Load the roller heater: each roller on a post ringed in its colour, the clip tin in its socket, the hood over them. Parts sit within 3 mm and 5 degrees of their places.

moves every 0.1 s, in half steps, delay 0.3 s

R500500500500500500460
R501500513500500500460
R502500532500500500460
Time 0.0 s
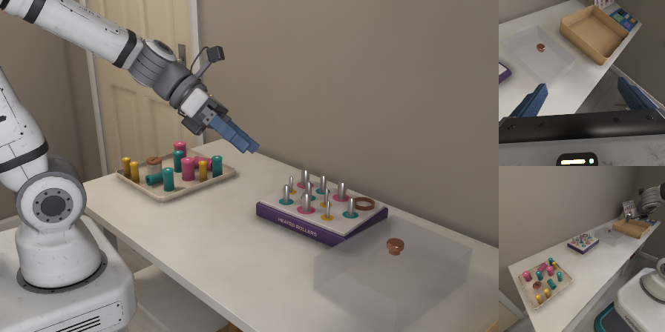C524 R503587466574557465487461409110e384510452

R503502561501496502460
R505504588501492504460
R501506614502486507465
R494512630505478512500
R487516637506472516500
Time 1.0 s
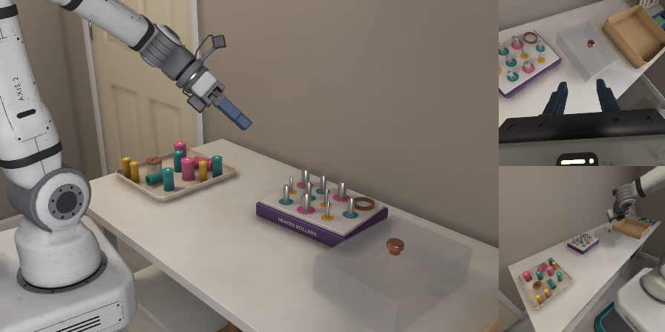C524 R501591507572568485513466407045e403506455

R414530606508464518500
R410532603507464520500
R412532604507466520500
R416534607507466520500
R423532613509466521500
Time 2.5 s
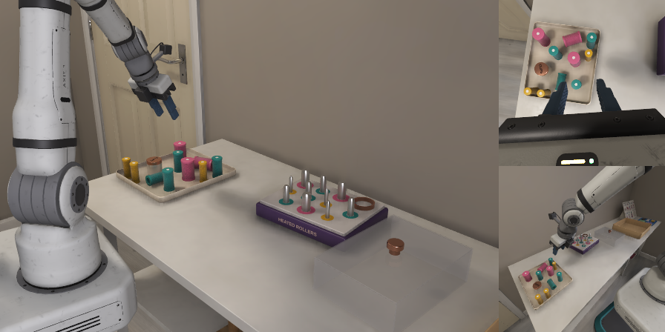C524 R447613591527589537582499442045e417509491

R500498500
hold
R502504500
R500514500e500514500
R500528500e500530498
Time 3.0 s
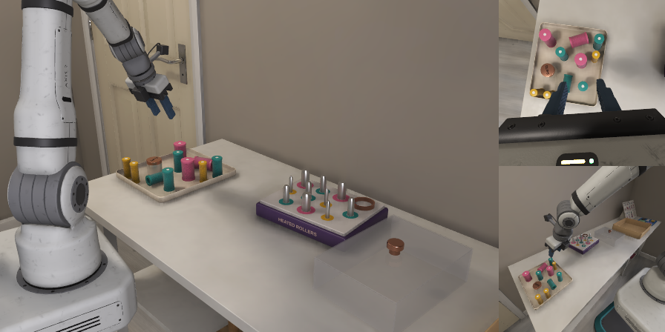C524 R445613594527589538582500443045e417510495

R500542500e500542498
R500552500e501546504
R500552500e501546504
R500550500e500544502
R500544498e500544500
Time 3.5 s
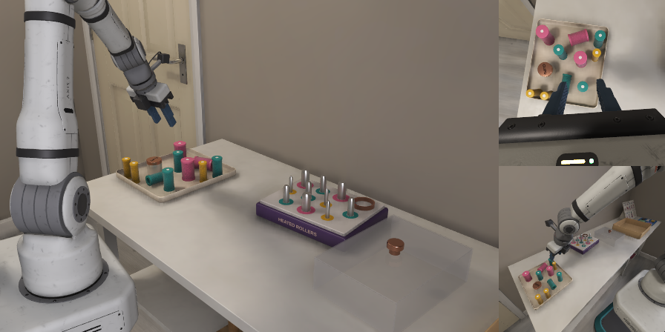C524 R446619594527588538582500443045e417515495

R500544498e500544500
R500540500e500544498
R500542500e500544500
R500542500e500544500
R500544500e500544500
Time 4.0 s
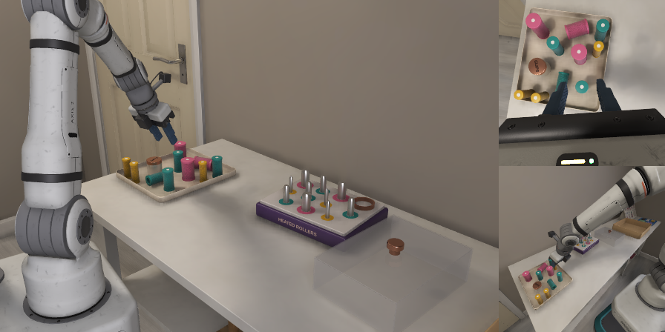C524 R446632594527588538582500443045e417527496

R500542500e500544498
R500536500e499542496
R500524500e498536491
R500510500
hold
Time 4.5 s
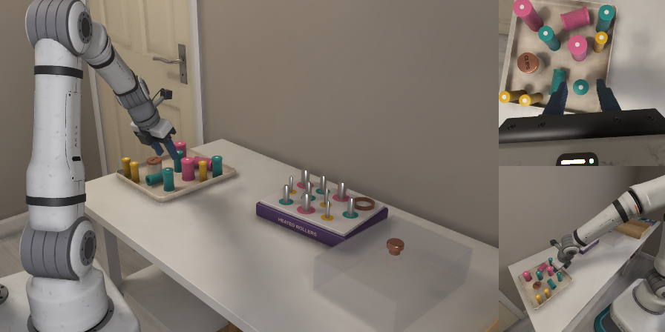C524 R446644594527588538582500443045e417538496

hold
hold
hold
R493514494
R487530493500498500500
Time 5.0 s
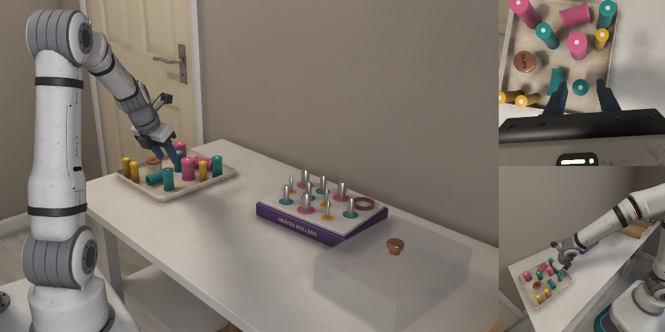C524 R446646594527588538582500443045e417543495

R492548500
R502556509500498500500
R507550512
R506534508
R503516503
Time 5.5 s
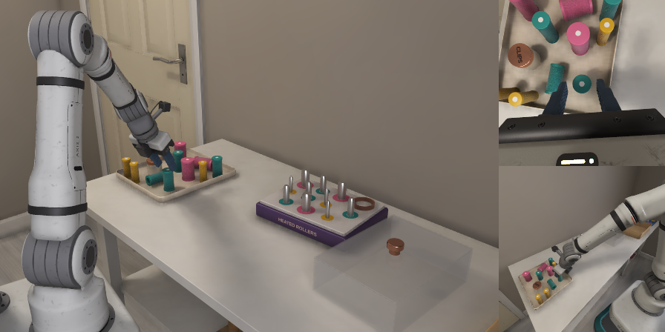C524 R444653594526588539583500444045e417544497

hold
R500500500
R500500500500500500481
hold
hold
hold
